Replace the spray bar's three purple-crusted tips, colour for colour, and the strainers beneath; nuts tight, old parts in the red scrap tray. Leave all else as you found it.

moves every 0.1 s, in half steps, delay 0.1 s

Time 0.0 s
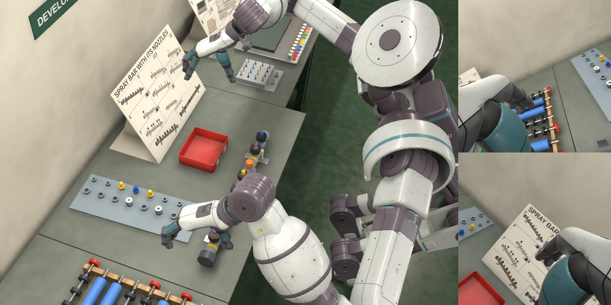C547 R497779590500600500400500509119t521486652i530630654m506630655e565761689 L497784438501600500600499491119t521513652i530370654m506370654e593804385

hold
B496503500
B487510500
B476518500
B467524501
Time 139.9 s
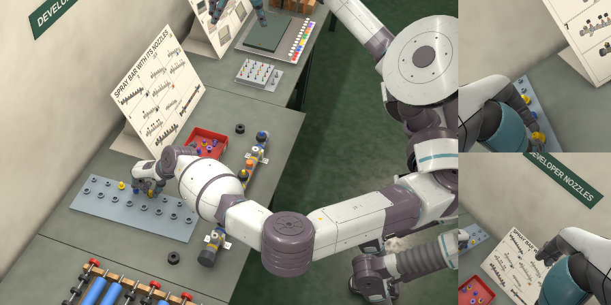C547 R517727592500600500400500509119t521486652i530630654m506630655e589738671 L454843521500600500594500467001t521458654i524427656m509446593e547761422

Lt501496498i501505498m500500499
Lt501494498i502508497m500500496
Li501507497
Lt501492498i501508498m500500496
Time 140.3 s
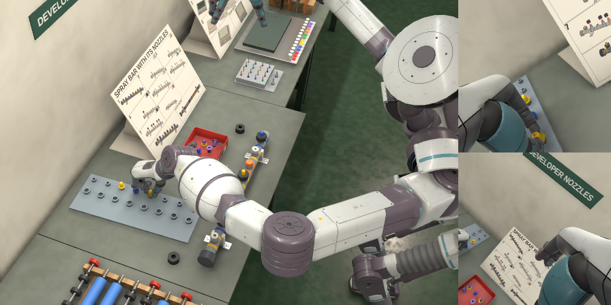C547 R517727592500600500400500509119t521486652i530630654m506630655e589738671 L454843521500600500594500467000t521457653i525428655m509446590e547761422

Lm500500496
Lm500500496
hold
L500492500t501493498m500500496
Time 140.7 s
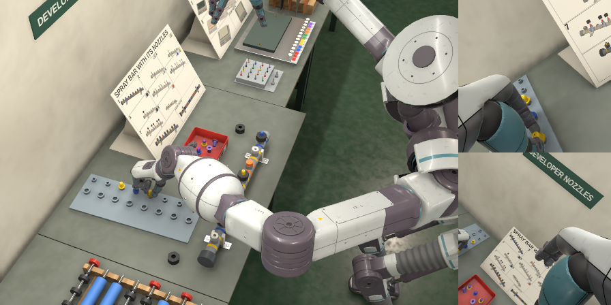C547 R517727592500600500400500509119t521486652i530630654m506630655e589738671 L454843521500600500594500467000t521457653i524428656m509445585e547761422

L500480500e501482502
L501468502
L501458502
L500436500
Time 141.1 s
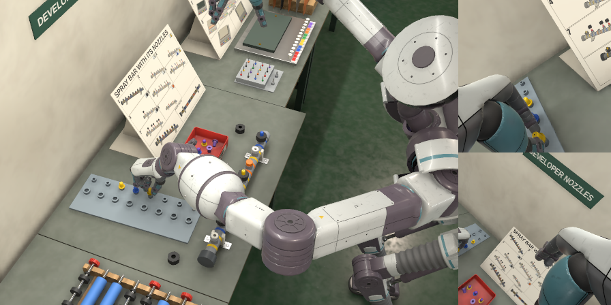C547 R517727592500600500400500509119t521486652i530630654m506630655e589738671 L455838521500600500594500467000t521457653i524428656m509445582e548757422

L502416496e510460494
L519408481e524454475
L539416464e537458453
L561450443e549476431
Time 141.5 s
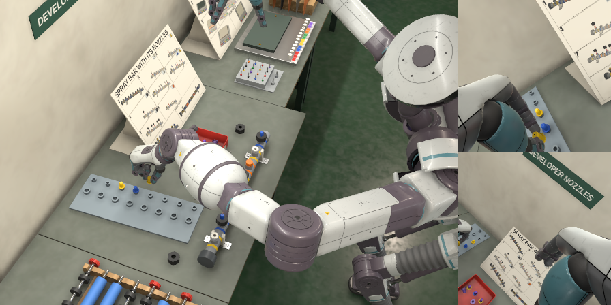C547 R517727592500600500400500509119t521486652i530630654m506630655e589739671 L457821519499600500594500467000t521457653i524428656m509445582e553749416

L573478428e557492419
L579500419e565506412
L582504420e570510413
L582506420e574510418
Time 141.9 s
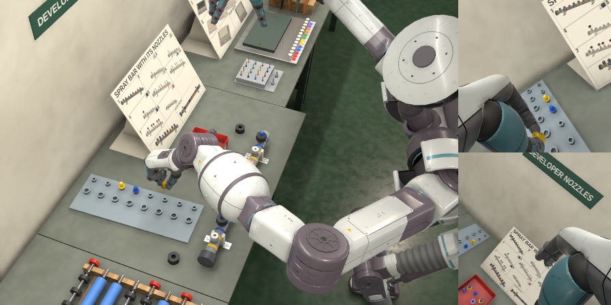C547 R517727591500600500400500509119t521486652i530630654m506630655e589738671 L472816504499600500594501467000t521457653i524428656m509445582e566749398

L583506422e579514419
L582504420e582516424
L582506420e588522426
L577502423e588524433
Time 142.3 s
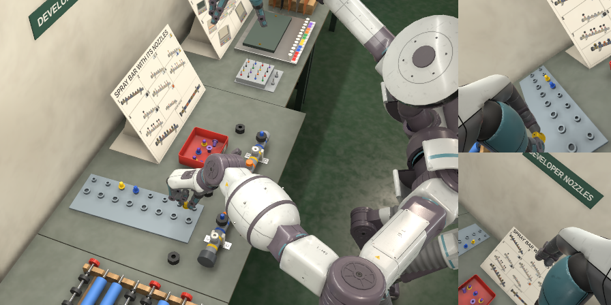C547 R517727592500600500400500509119t521486652i530630654m506630655e589738671 L489817487499600500594501467000t521457653i524428656m509445582e584752381

L574504430e584526442
L562504442e574522453
L548506456
L524504475
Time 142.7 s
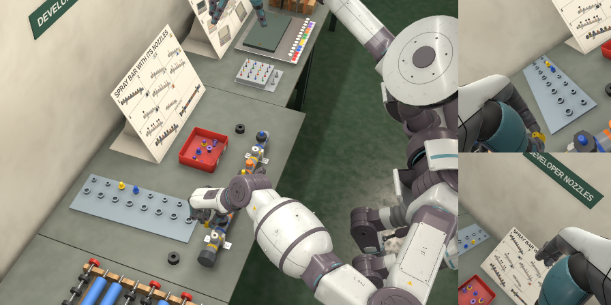C547 R517727591500600500400500509119t521486652i530630654m506630655e589738671 L504817473499600500594501467000t521457653i524428656m509445582e600758371

hold
hold
hold
L503512505501502502500
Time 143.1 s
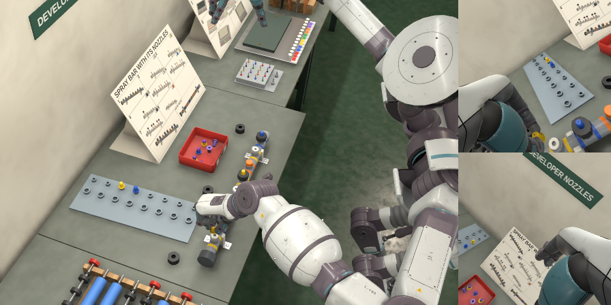C547 R517727592500600500400500509119t521486652i530630654m506630655e589738671 L506817471500600500594500466000t521457653i524428656m509445582e601758370

L508524509505502504500
L506532510505500504500
L504530510
L502524506
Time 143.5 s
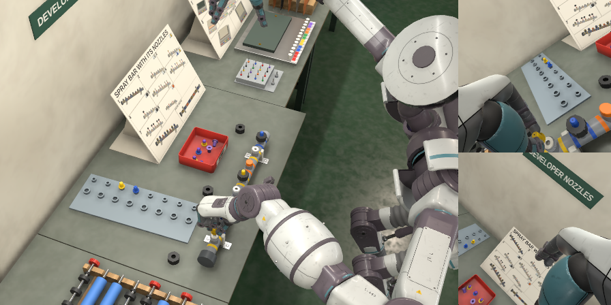C547 R517727591500600500400500509119t521486652i530630654m506630655e589738671 L507822473498600502594503466000t521457653i524428656m509445582e602761370

L501518502
L502514499
L502512499t502495499i501506498m500499499
L500506500t500498500i500502500m500500499
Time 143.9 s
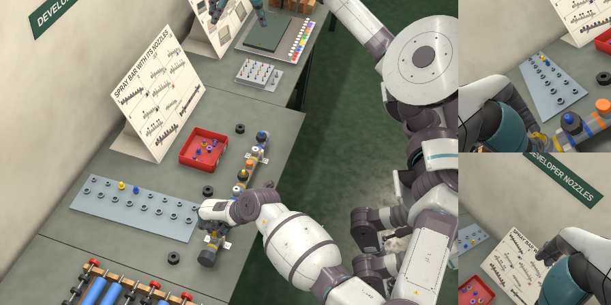C547 R517727592500600500400500509119t521486652i530630654m506630655e589738671 L507826473498600502594503466000t521457653i524428656m509445582e601762370

Lt500501500i500499500m500501500
Lm500501501
Lt500501500i500499500
Lt500501500i500499500
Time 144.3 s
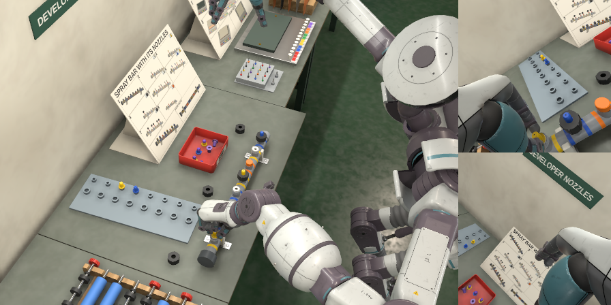C547 R517727592500600500400500509119t521486652i530630654m506630655e589738671 L507826474498600502594503466002t521458654i524427656m509446582e601762370

Lt500503500i499497500
Lt500507499i499493499m500500503
Lt500505499
Lt501502500i500496500
Li500499500m500500503
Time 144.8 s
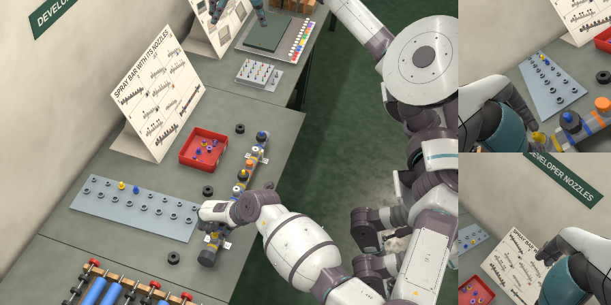C547 R517727592500600500400500509119t521486652i530630654m506630655e589738671 L507827474498600502594503466010t521464653i523421655m509446585e601762370

hold
Lm500500503
Lm500500503
Lm500500503
L500496500t500502500i500499500m500500503
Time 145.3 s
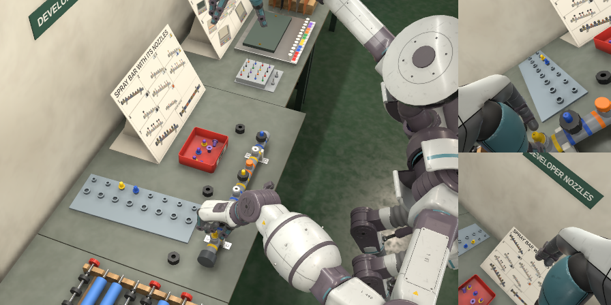C547 R517727592500600500400500509119t521486652i530630654m506630655e589738671 L507826474498600502594503466010t522463653i523420655m509446589e601762370

L500476500t500505500i499495500m500500503
L494454499500498500500t500508500i499492500e501480502
L469448489500494500500t500510500i498490500m500499502
L439458479499492498500t500508500i499492500
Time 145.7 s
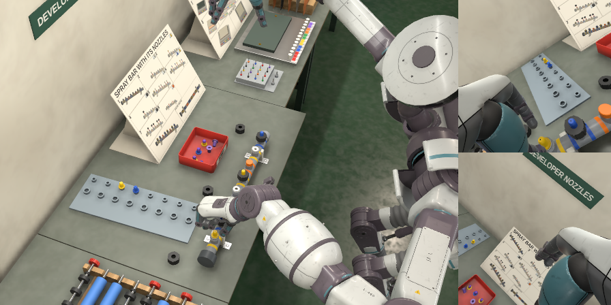C547 R517727591500600500400500509119t521486652i530630654m506630655e589738671 L504819472497600502595504468022t521471653i522412655m509446592e601759370

L416480472498490497500t500505500
L406502467498490497500e457488525
L414530469497488499500e460494523
L428554472498488501500e463506521
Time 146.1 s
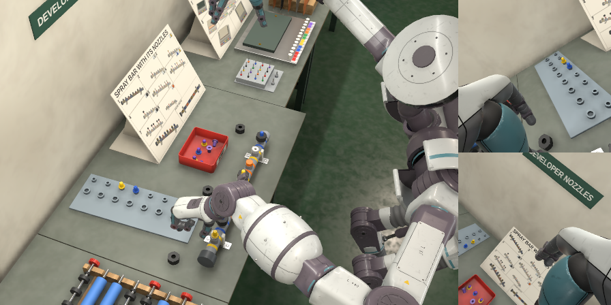C547 R516727592500600500400500509119t521486652i530630654m506630655e589738671 L486819466500600501597501475029t521476653i522408655m509445593e592756375

L448574481498490501500e467514519
L465582486497490499500e470518516
L479572492498492501500e479518511
L487556494
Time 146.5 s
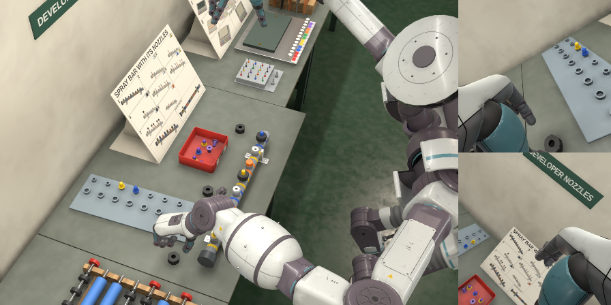C547 R517727592500600500400500509119t521486652i530630654m506630655e589738671 L478834463501600500598499482029t521476653i522408655m509445593e586759379

L493530497499498503500
hold
L501500502500500500500
hold
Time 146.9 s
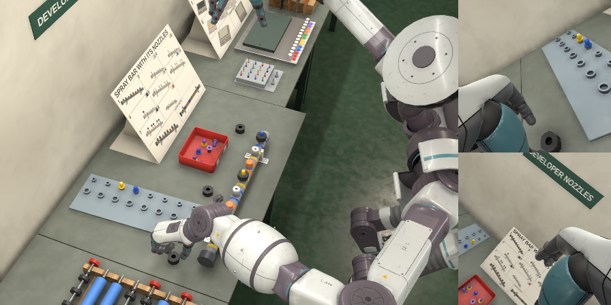C547 R517727592500600500400500509119t521486652i530630654m506630655e589738671 L477838463500600500599500483029t521476653i522408655m509445593e585761379

L500500500
L500502500
L503516508
L504530514
L505538511
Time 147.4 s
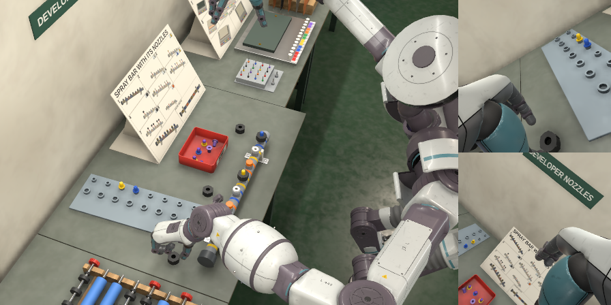C547 R517727591500600500400500509119t521486652i530630654m506630655e589738671 L477840464500600500598500483029t521476653i522408655m509445593e584762380

L502536506
L501528502
L500518500e497502502
L499508498e500496500
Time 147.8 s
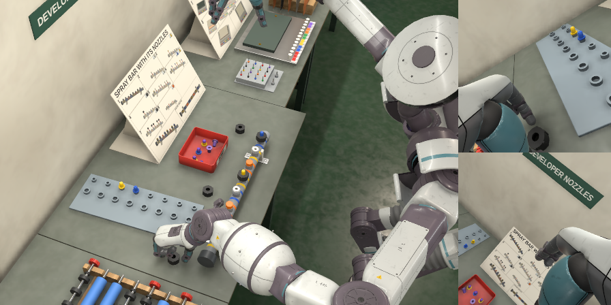C547 R517727592500600500400500509119t521486652i530630654m506630655e589738671 L477847465500600500598500483029t521476653i522408655m509445593e583764381

L500502500
hold
Lt500496500i500503500
Lt500493500i500506500
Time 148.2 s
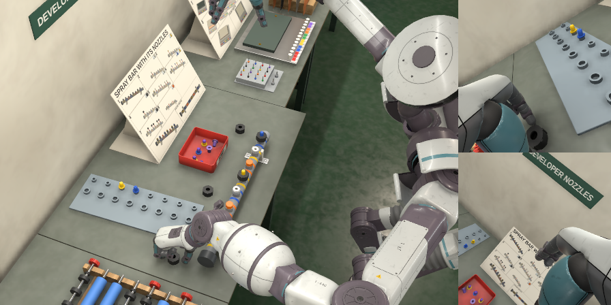C547 R517727592500600500400500509119t521486652i530630654m506630655e589738671 L477847465500600500598500483029t521476653i522408655m509445593e583764381

hold
Lt500495500i501506500
Lt500496500i501506500
Lt500496500i501506500
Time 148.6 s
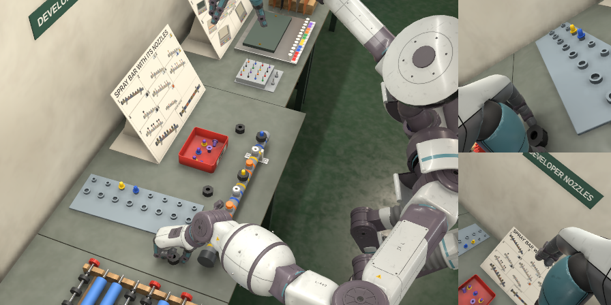C547 R517727592500600500400500509119t521486652i530630654m506630655e589738671 L477847465500600500598500483018t521469653i523415655m509445593e583764381

Lt500499500i500503500
Lt500495499i500506499m500500499
Lt501490497i502511497m500501496
Lt501486496i502514496
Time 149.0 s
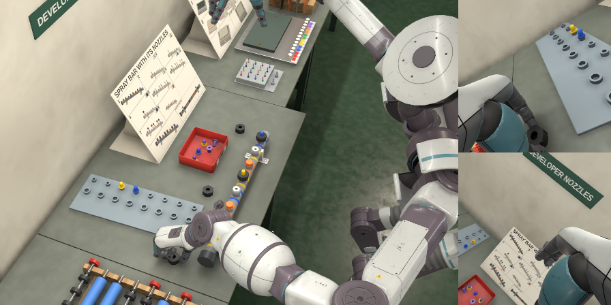C547 R517727592500600500400500509119t521486652i530630654m506630655e589738671 L477847465500600500598500483016t521468653i523417655m509445593e583764381

Lm500500496
Lt501485497i502514497m500500496
Lm500500496
Li502514496m500500496
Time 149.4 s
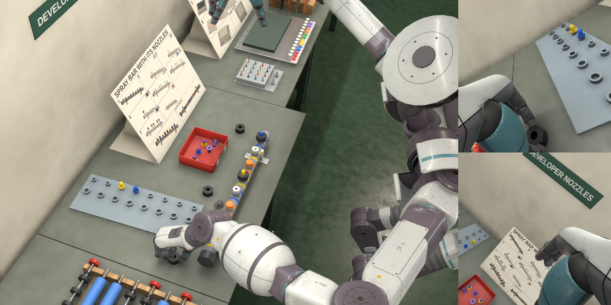C547 R517727592500600500400500509119t521486652i530630654m506630655e589738671 L477847465500600500598500483014t521467653i523419655m509446587e583764381

hold
L500498500m500500496
L500488500
L500472500500498500500m500500496
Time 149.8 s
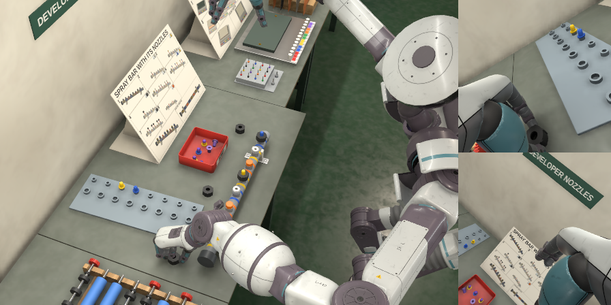C547 R517727592500600500400500509119t521486652i530630654m506630655e589738671 L477847465500600500598500483014t521467653i523419655m509446582e583763381

L500452500500490500500
L500434500500480500500m500499498e499476503
L501414502500466500500e497466507
L504402502500456500500e490462514
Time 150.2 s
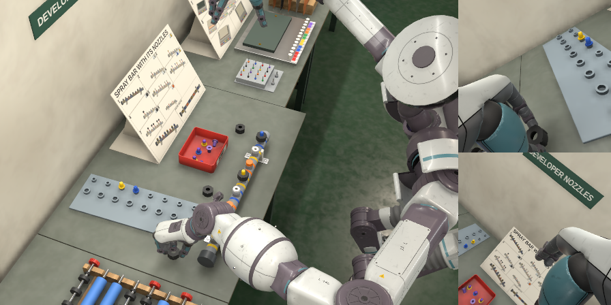C547 R517727591500600500400500509119t521486652i530630654m506630655e589738671 L477836465500600500600500493014t521467653i523419655m509445579e583759381

L525406506500452500500e495460510
L549422509499452498500e498460508
L576452516499452498500e496472509
L593480519499452498500e495484508
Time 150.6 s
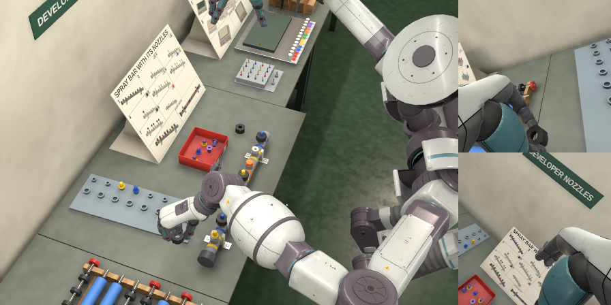C547 R517727592500600500400500509119t521486652i530630654m506630655e589738671 L484818466499600501596500528015t521467653i523419655m509445579e583752382

L596498517498454497500e492486510
L589502517498458497500e487486513
L573502515498468497500e489488509
L557502511498480497500e493490507
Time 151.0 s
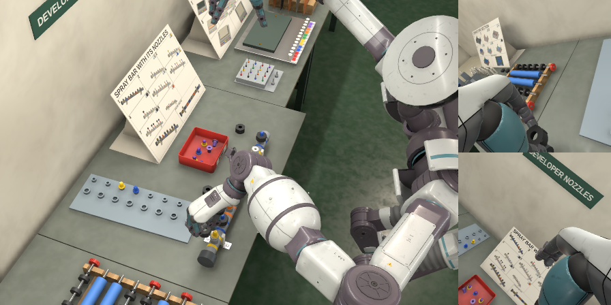C547 R517727592500600500400500509119t521486652i530630654m506630655e589738671 L504816470499600501583500556015t521467653i523419655m509445579e583750383

L532502506498490497500
L511502502
hold
L500502500
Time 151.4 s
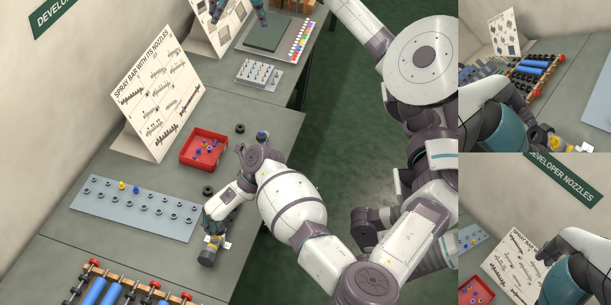C547 R517727592500600500400500509119t521486652i530630654m506630655e589738671 L510816470500600500579500562015t521467653i523419655m509445579e582749384

hold
hold
L494510506
L489520512
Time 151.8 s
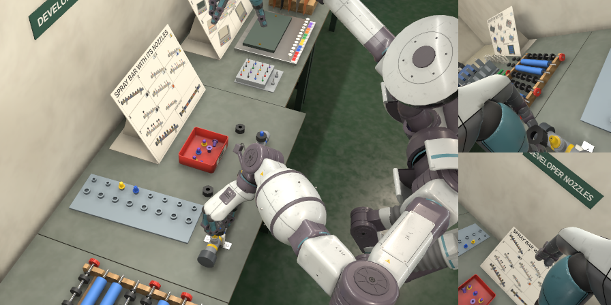C547 R517727591500600500400500509119t521486652i530630654m506630655e589738671 L509817471500600500579500562015t521467653i523419655m509445579e581749384

L488526515
L490526514
L493526507
L497528502
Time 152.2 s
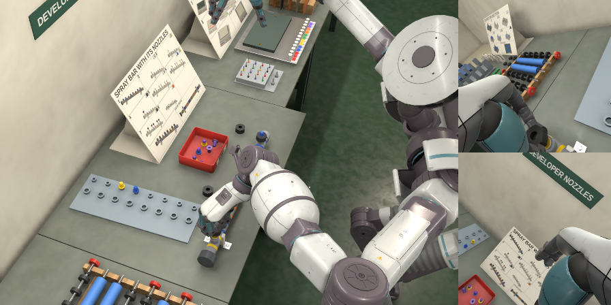C547 R517727592500600500400500509119t521486652i530630654m506630655e589738671 L507823473501600500579500562015t521467653i523419655m509445579e578751387

L500524500
L501522502e497504502
L500518500e498500501
L500514500500502500500
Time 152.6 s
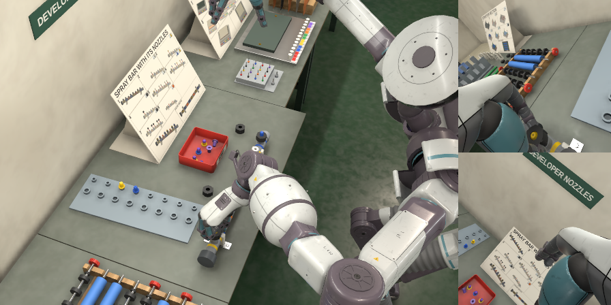C547 R517727592500600500400500509119t521486652i530630654m506630655e589738671 L507827474500600500579500562015t521467653i523419655m509445579e577752387

L500510500500514500500
L502506499500530500500
L502504499500538500500t503486497
L502504499500538500500
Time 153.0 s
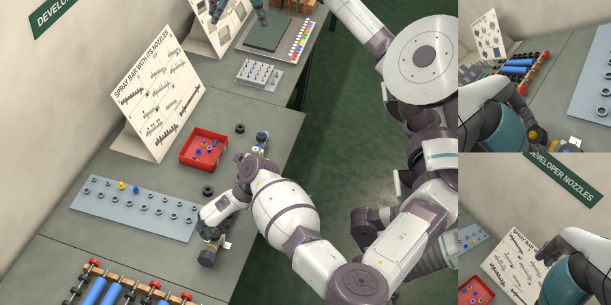C547 R517727592500600500400500509119t521486652i530630654m506630655e589738671 L507828474500600499588500547014t522466653i523418655m509445579e581754383

L502504499501538502500e536508475
L500504500501538502500
L502504499500538500500
L500504500502540499500
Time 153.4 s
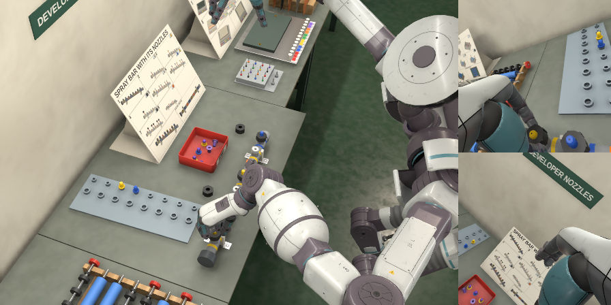C547 R517727592500600500400500509119t521486652i530630654m506630655e589738671 L507828474500600499598500521014t523466653i523418655m509445579e588756378

L500504500502540499500
L502504499501538502500
L502504499501538502500e531506482
L500504500502536499500t500490498i502511498
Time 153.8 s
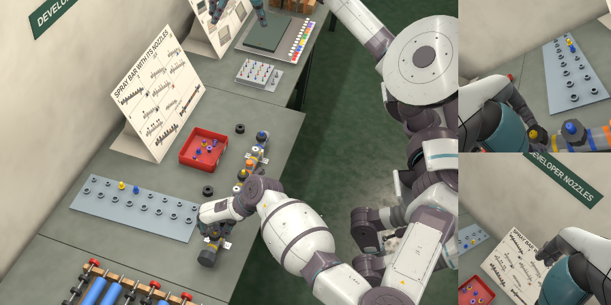C547 R517727592500600500400500509119t521486652i530630654m506630655e589738671 L507828474499600499600500493014t523466653i523418655m509445579e595758374

L500504500502522499500t500497499i501504499
Lt500501500i500499500
hold
Lt500501500
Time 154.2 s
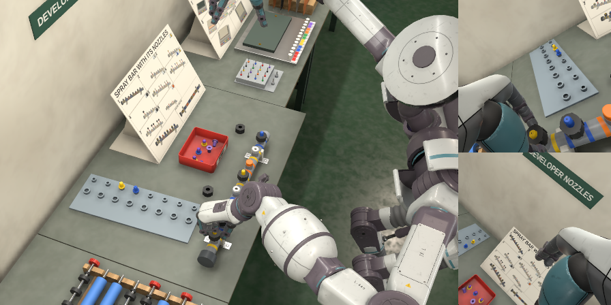C547 R517727592500600500400500509119t521486652i530630654m506630655e589738671 L507829474500600500599500484017t523468653i523416655m509445579e596758373

Lt500501500i500499500
Lt500503500i499497500
Lt500507500i499493500m500501504
Lt499507500i499493500m500501508
Lt499504500i499496500m500502509
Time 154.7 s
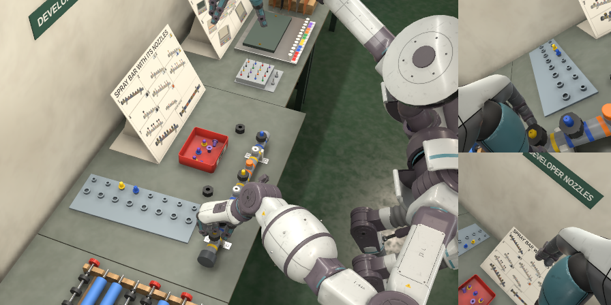C547 R517727592500600500400500509119t521486652i530630654m506630655e589738671 L507829474500600500599500484024t522473653i522411655m509445581e597759373

Li500499500m500500508
Lm500499506
hold
L502496499
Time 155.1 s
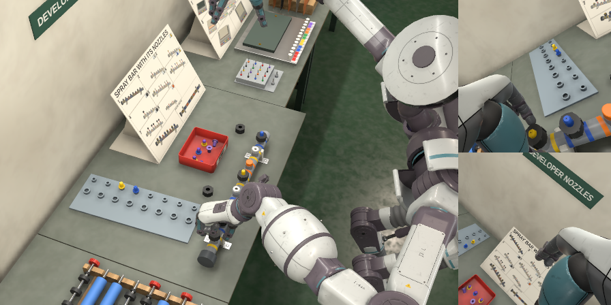C547 R517727592500600500400500509119t521486652i530630654m506630655e589738671 L507829474500600500599500484028t522475653i522409655m509446591e597759373

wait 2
L500500500
Lm500500501
hold
L498498501
L485496507500502500500
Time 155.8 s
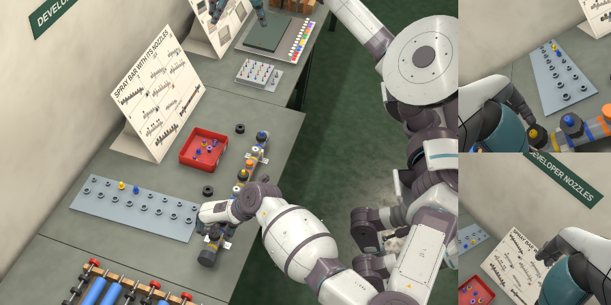C547 R517727592500600500400500509119t521486652i530630654m506630655e589738671 L507828473500600500599500484028t522475653i522409655m509445593e597758372

L472494508
L470498493500498500500
L471500476
L465500475500496500500t499493499
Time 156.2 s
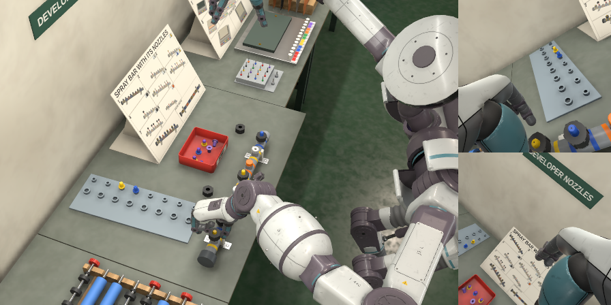C547 R517727592500600500400500509119t521486652i530630654m506630655e589738671 L503827473500600500599500484035t523483654i522409655m509445593e595758374

L458500486t499489499
L459500510500496500500t501487499e471486518
L467500526t504487499
L484498538499496503500t507489499
